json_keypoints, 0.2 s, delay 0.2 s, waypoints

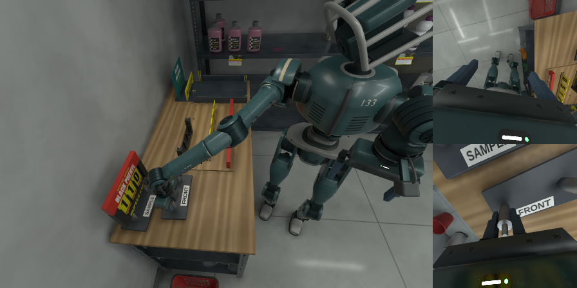R 582 -453 72, 0 0 -100, -96 -29 0, 24. L 409 79 419, 0 0 -100, 0 -100 0, 110. Base. Camera 772 -80 863, -54 -36 -76, -50 87 -5
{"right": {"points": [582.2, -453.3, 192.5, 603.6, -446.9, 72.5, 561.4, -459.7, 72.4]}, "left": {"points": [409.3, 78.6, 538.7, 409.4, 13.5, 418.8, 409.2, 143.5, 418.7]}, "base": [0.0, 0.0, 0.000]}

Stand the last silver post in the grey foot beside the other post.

{"right": {"points": [582.1, -452.8, 183.1, 592.0, -449.8, 63.1, 572.8, -455.7, 63.1]}, "left": {"points": [409.2, 78.9, 538.5, 409.4, 13.8, 418.5, 409.1, 143.8, 418.5]}, "base": [-0.2, -0.2, 0.000]}
